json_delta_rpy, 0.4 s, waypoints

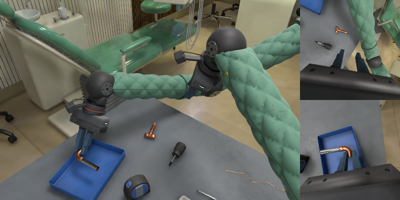R 1076 -73 68, 43 40 -81, 74 -67 6, 14. L 725 -88 223, 18 -47 -87, -51 -79 33, 36. Camera 968 491 663, -16 -77 -61, -98 22 -2

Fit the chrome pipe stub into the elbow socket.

{"right": {"position": {"x": 1.0, "y": 1.9, "z": -1.1}, "rotation": {"roll": -0.3, "pitch": 0.2, "yaw": -0.4}, "grip": 0.00}, "left": {"position": {"x": -0.1, "y": -0.1, "z": 0.3}}}
